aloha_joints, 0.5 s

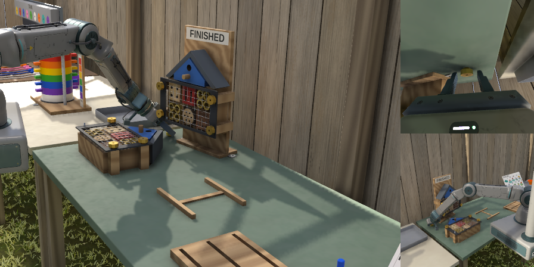R joints -39 82 7 54 97 -35 109, 706 430 22, 71 -3 -70, 4 100 0, 47. Torso joints 612. Base. Camera 119 -1332 597, 36 88 -30, 93 -37 3
[-0.674, 1.424, 0.125, 0.942, 1.694, -0.603, 1.897, 0.43, 0.612, 0.000, 0.000, 0.000]

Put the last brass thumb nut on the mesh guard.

[-0.675, 1.436, 0.126, 0.929, 1.695, -0.603, 1.895, 0.43, 0.612, 0.000, 0.000, 0.000]
